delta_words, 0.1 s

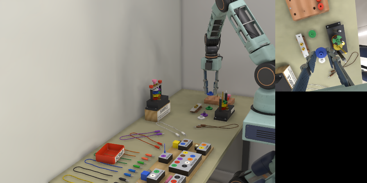R 372 558 1686, 0 100 -1, 86 0 -51, 35. Base. Camera 1358, -1 31 95, 100 5 0

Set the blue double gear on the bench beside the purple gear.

R left 10 down 49 away 8 tipaway 1 close 10
